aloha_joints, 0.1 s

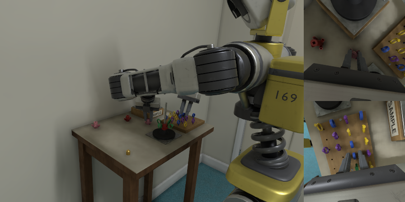R joints 93 53 -120 95 110 -51 -63, 442 -227 40, -2 34 -94, 100 6 0, 24. L joints 72 10 -92 71 -108 60 10, 523 -45 33, 20 -28 -94, -81 -59 0, 17. Torso joints 420. Base. Camera -187 648 454, 67 -67 -31, -70 -72 5
[1.263, 0.177, -1.598, 1.238, -1.889, 1.048, 0.168, 0.16, 1.617, 0.929, -2.102, 1.654, 1.912, -0.887, -1.107, 0.21, 0.420, 0.000, 0.000, 0.000]

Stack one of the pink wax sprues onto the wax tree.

[1.303, 0.198, -1.579, 1.290, -1.870, 1.092, 0.189, 0.13, 1.617, 0.930, -2.102, 1.654, 1.912, -0.886, -1.106, 0.21, 0.420, 0.000, 0.000, 0.000]
